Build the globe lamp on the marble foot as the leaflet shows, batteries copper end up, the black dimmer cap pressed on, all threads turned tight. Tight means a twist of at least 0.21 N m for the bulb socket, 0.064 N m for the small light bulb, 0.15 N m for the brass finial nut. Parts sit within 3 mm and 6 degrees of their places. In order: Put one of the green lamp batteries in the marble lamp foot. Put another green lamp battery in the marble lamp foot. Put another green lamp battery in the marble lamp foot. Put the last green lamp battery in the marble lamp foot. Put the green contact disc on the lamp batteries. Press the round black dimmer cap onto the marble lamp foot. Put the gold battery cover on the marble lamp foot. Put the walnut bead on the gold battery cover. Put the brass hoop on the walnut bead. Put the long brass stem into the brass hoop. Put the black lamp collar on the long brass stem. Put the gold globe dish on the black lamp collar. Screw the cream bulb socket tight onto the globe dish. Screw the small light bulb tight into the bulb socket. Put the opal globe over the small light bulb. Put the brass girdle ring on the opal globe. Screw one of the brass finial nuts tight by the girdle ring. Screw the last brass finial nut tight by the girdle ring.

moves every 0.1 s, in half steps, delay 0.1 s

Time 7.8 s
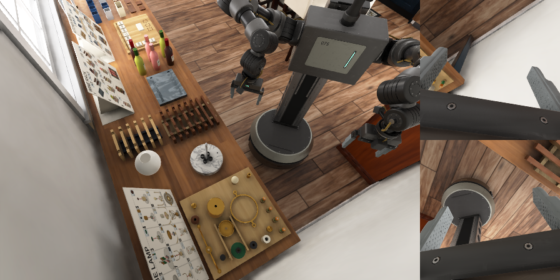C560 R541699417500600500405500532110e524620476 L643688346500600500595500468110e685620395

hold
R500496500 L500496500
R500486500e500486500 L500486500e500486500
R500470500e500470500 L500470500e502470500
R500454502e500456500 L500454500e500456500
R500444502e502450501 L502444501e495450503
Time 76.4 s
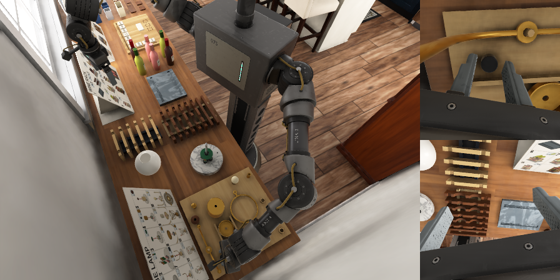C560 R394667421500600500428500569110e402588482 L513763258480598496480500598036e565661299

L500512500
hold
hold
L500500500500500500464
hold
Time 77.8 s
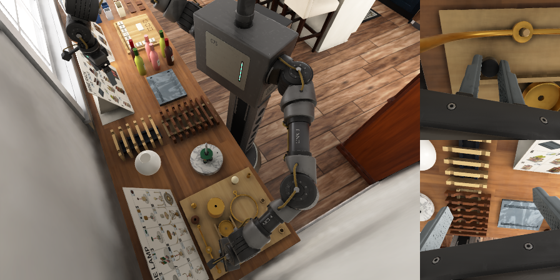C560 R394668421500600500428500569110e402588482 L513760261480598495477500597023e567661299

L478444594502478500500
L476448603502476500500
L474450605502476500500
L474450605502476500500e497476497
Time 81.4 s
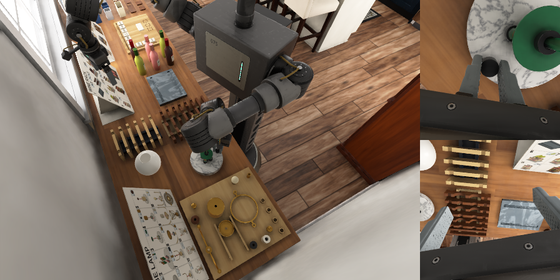C560 R394667422500600500428500569110e403588482 L511757379494598481405500531023e492657346

L500508498
L500508500
L500510502
L500512502
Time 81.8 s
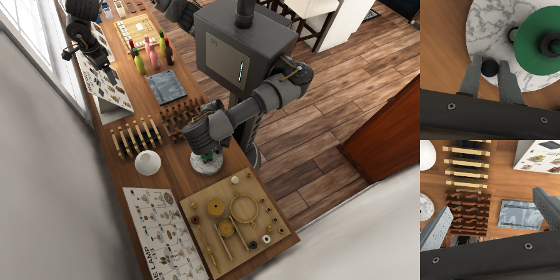C560 R394667421500600500428500569110e403588482 L511759379494598480405501531023e493659345

L500512500
L500512500
L500510500
L500512502
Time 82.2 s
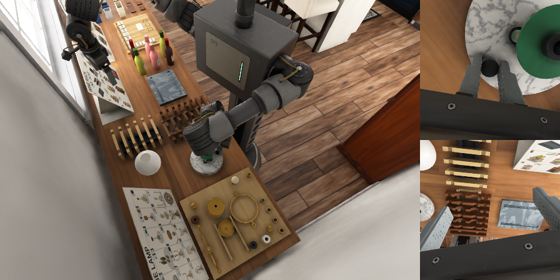C560 R394667422500600500428500569110e403588482 L511760379494598480405500531023e493660345

hold
hold
L500506502
L500502502
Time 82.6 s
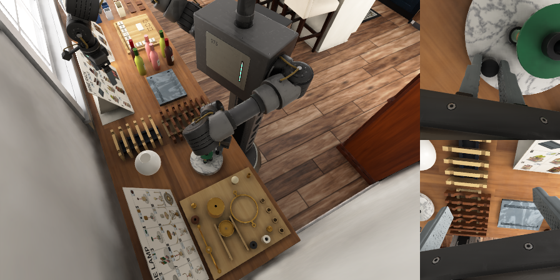C560 R394668422500600500428500569110e403588482 L511760379494598480405500531023e493661346

L500498502
L500496502
hold
hold
L500500500500500500500
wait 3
L500500500500500500511
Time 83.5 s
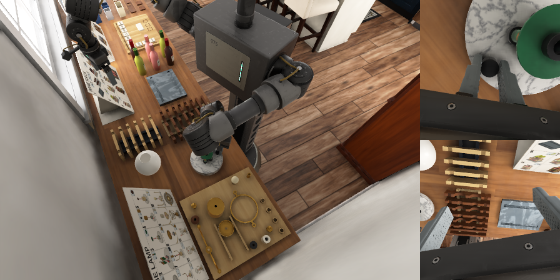C560 R394667422500600500428500569110e403588482 L511760379494598480405500531023e493661345

hold
hold
hold
L501498506
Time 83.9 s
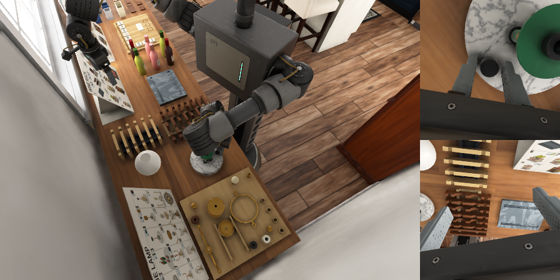C560 R394667422500600500428500569110e403588482 L511760379494598480405500531034e493661345

L506494515
L512488526500498500540
L526480533498494500540
L537472516496488501540
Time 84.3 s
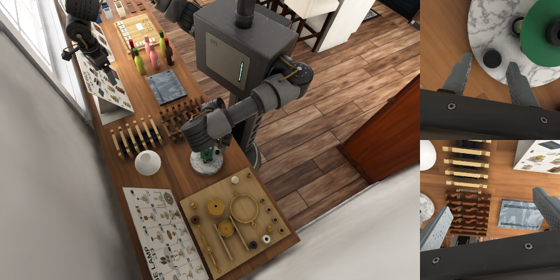C560 R394667421500600500428500569110e403588482 L512759382494598480405500530055e491661349

L539466468492484502528
L534464418490480502500
L527466392492480502500
L522466388492480500500
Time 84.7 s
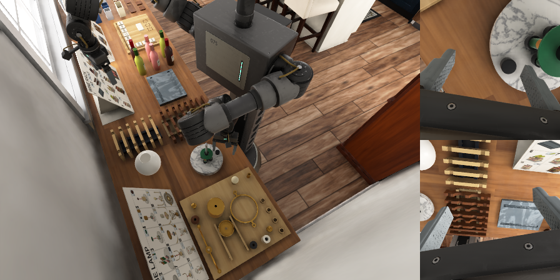C560 R394667422500600500428500569110e403588482 L519752374495597475402500519090e489657352

L512466390492478500500
L501464393490478500500
L487464394490478500500e582428404
L475466397492478500500e582426420
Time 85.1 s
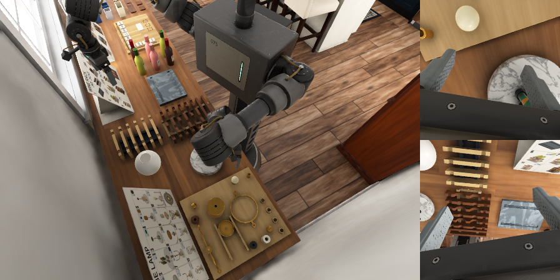C560 R394667421500600500428500569110e403588482 L521745352499595469400500504090e502646330

L463466398492478500500
L457468399492480500500
L453468400492480500500
L454476402492482500500
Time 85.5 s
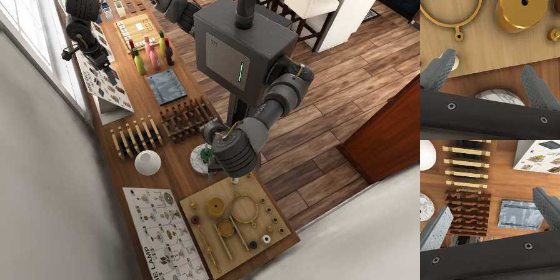C560 R394667421500600500428500569110e403588482 L513739332504593464401501490090e517632317

L465492408494486499500
L479510414496490501500e541514474
L493524428496492501500e540534472
L501530446
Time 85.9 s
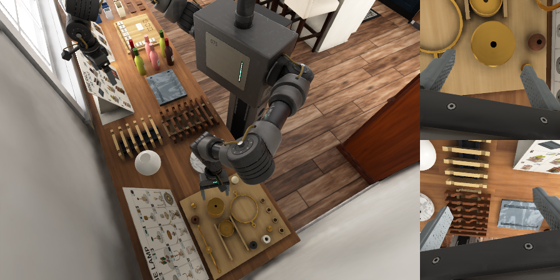C560 R394667422500600500428500569110e403588482 L507738314508592461402500480090e526629311

L507526468
L504514483
L501506494
hold
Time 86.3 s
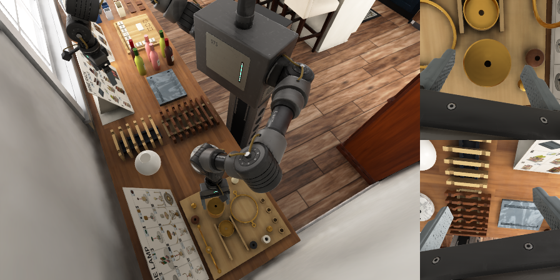C560 R394667421500600500428500569110e403588482 L507742307509591460402500479090e531634307

hold
hold
L502512500
L500526500e505536495
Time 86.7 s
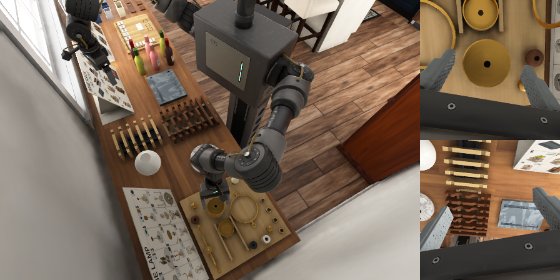C560 R394667421500600500428500569110e403588482 L507743307508591460402500479090e532635307

Re500500498 L500544502e509556494
L502554500
L502548500
L502532500
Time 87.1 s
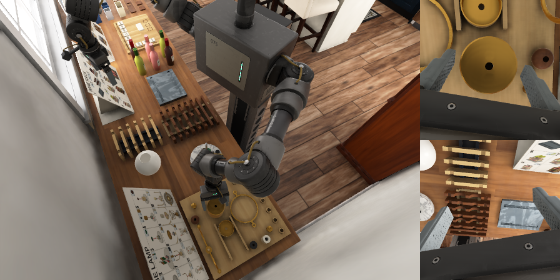C560 R394667421500600500428500569110e403588482 L507751307509591460402500479090e532643306

L500514502
hold
hold
L500500500500500500460
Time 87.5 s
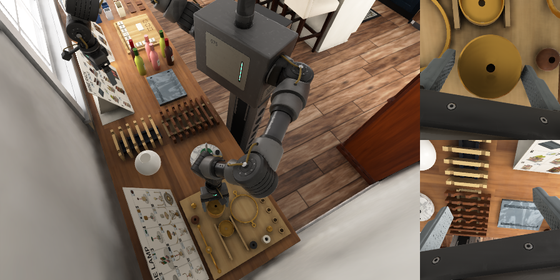C560 R394667422500600500428500569110e403588482 L507754308508591460402500479090e532647306

L500500500500500500460
L500502500500500500460
L500500500500500500460
L500500500500500500490
L500500500500500500490
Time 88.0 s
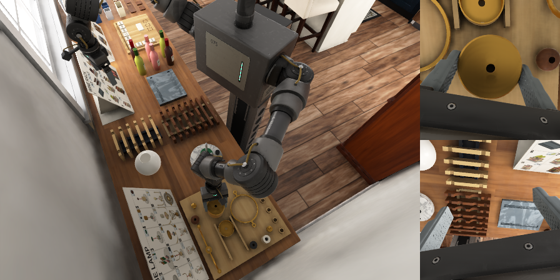C560 R394667422500600500428500569110e403588482 L507754307508591460402500479078e532647306

L500500500500500500490
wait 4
L500488500
L500472502
L499446504
L498424511
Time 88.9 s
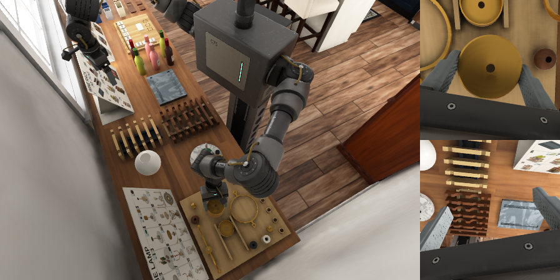C560 R394667421500600500428500569110e403588482 L507751308508591460402500479078e532645306

L496404519
L494392528e493410512
L491390539500494500500e473388531
L489394550500486498500e461388544
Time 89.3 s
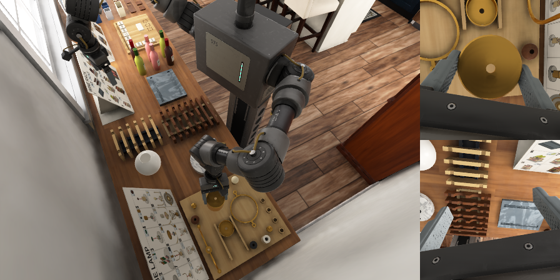C560 R394667421500600500428500569110e403588482 L507732312508591460402499479078e533632307

L489404566500476498500e447390562
L489414581501468498500e447406569
L487422590501462498500e445412577
L486428594502460500500e452418582
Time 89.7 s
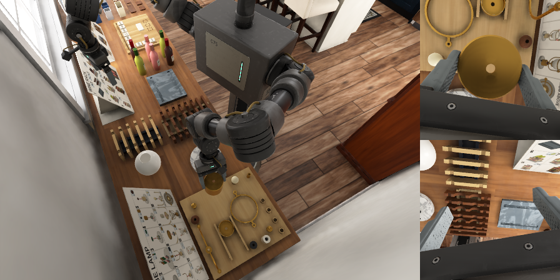C560 R394667422500600500428500569110e403588482 L504714325515591462407500463078e524610317

L486438596500460500500e455434579
L486448602500458500500e458454572
L485464607500458498500
L482476611501458498500
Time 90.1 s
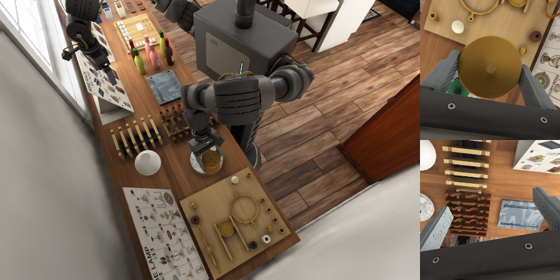C560 R394667422500600500428500569110e403588482 L502702345525591467421499439078e515597332

L480494614502460500500
L480512612502462500500
L485546590500470500500
L490574562500480500500e443568528
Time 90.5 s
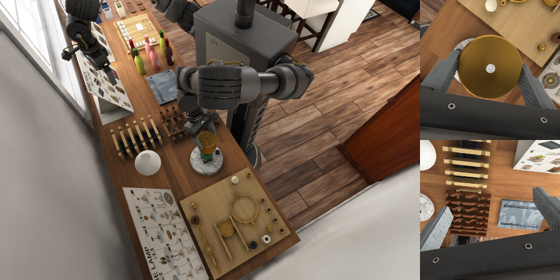C560 R394667422500600500428500569110e403588482 L498702366533591475440500420078e506598343

L495584532502490500500e456570513
L498572511e470560505
L500550500
L502532500
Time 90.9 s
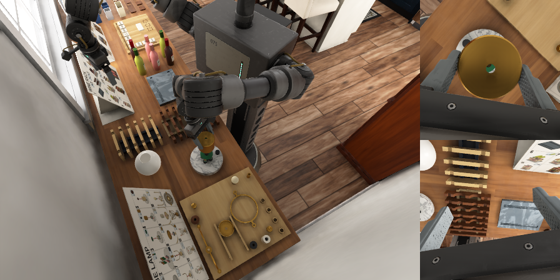C560 R393668422500600500428500569110e403588482 L497715372535591478445500416078e496611347

L502514501
L500504502
hold
hold
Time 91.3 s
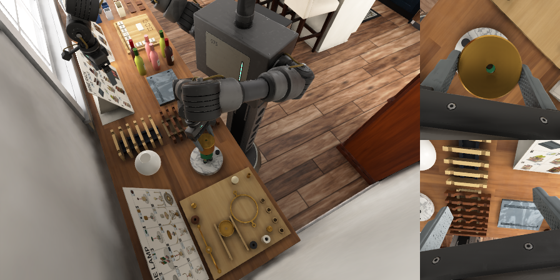C560 R394667422500600500428500569110e403588482 L497720372534591478445500416078e495615347

hold
L500500500498500500500
L500504500
L500506500497500503500
L500508498497500503500
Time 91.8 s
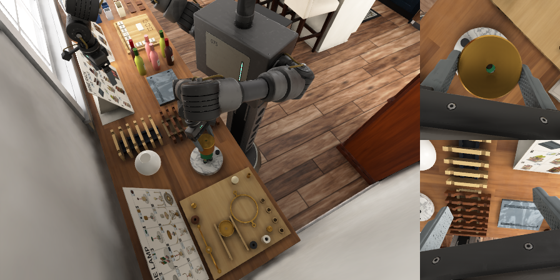C560 R394667422500600500428500569110e403588482 L497720372534591477445499416078e495615348

L501510498497500503500
L502510500496498501500
L502510500496500501500
L500510500497500503500
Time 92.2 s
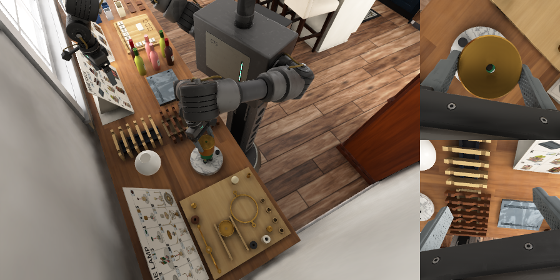C560 R394667421500600500428500569110e403588482 L497723372533591475446496416078e494617348

L500510500
L500510500499500502500
L500510500496500501500
L500510500496500501500
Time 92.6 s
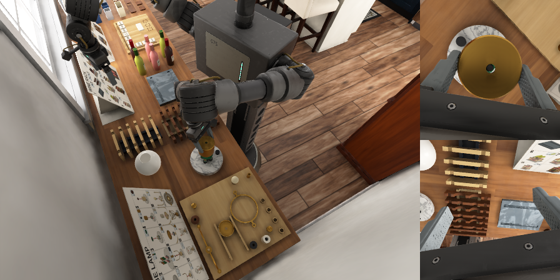C560 R394667422500600500428500569110e403588482 L497725371531591473446494416078e493618349

L500508500497500503500
L500508500
L500510500
L500510500498500500500
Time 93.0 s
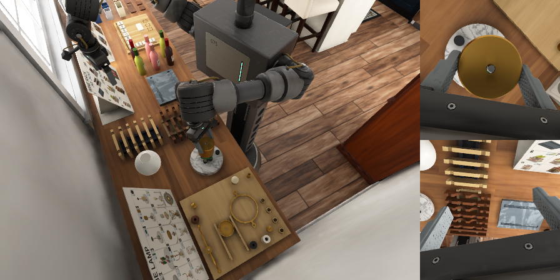C560 R394667422500600500428500569110e403588482 L497727372530591472446492416078e492620350

L500510500
L500510502
L500510502502500500500
L502508500505500497500
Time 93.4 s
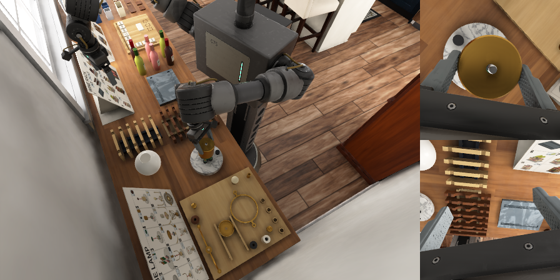C560 R394667422500600500428500569110e403588482 L497729372530591471446491416078e491622351

L502508500
L502504500503500497500
hold
hold
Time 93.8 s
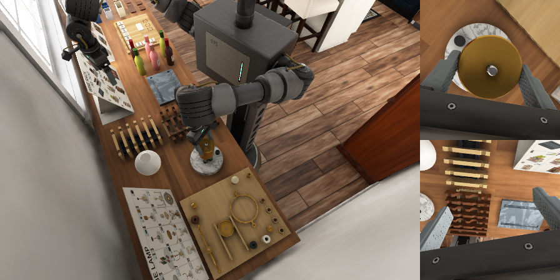C560 R394667421500600500428500569110e403588482 L497730371532591473446495416078e491624350

L500506502504500499500
L500518502507500496500
L500544500507500496500e500554484
L500566500505500497500e497576486
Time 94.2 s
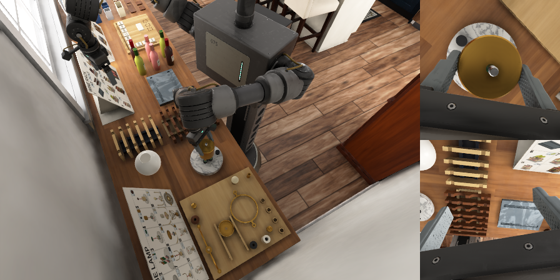C560 R394667422500600500428500569110e403588482 L497733372534591476446498416078e491625348

L500574500
L500566500
L500548500
L500530500500500500511
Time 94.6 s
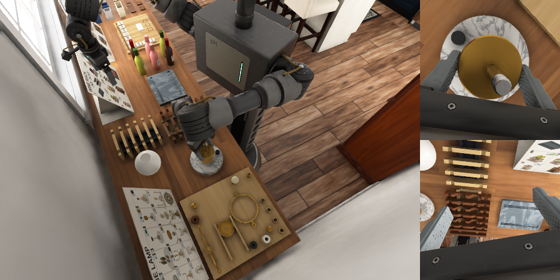C560 R394667421500600500428500569110e403588482 L497747372535591478446500416078e490639347

L500514500
hold
hold
hold
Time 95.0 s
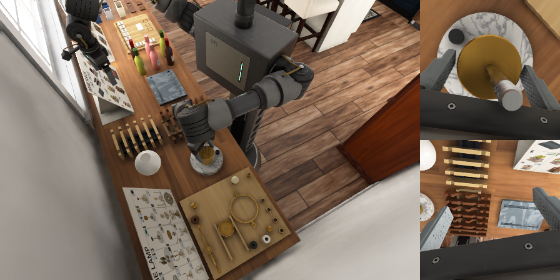C560 R394667422500600500428500569110e403588482 L497749372535591478446501416089e490643347

L500500500
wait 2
L495490505
L484478512
L466456521
L449442521500500500464
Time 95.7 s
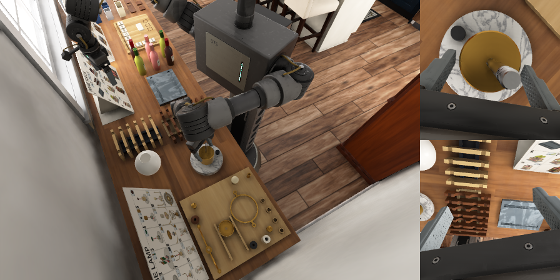C560 R394667421500600500428500569110e403588482 L495747373535591478446500416089e490642348

L436444493500504500500
L431460455500506500500
L437484419500508500500e506472492
L451506399500510500500
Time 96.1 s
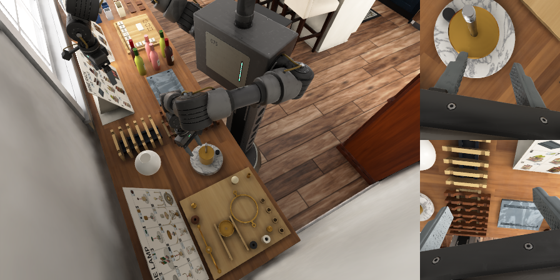C560 R394667422500600500428500569110e403588482 L483737370534591477443500418053e489633351

L462518386499512502500e518512463
L470522386500510502500e521526458
L480522383500510502500e524524455
L490522383498512500500e523520459
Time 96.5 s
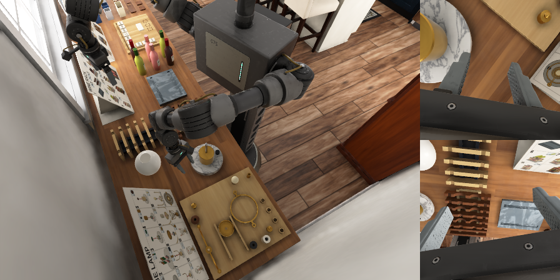C560 R394668422500600500428500569110e403588482 L475740348533591475438501422053e492634345

L504520382499512502500e533526449
L515522383500510502500e539524441
L526520380500510502500e545518440
L532520385498510500500e545524442
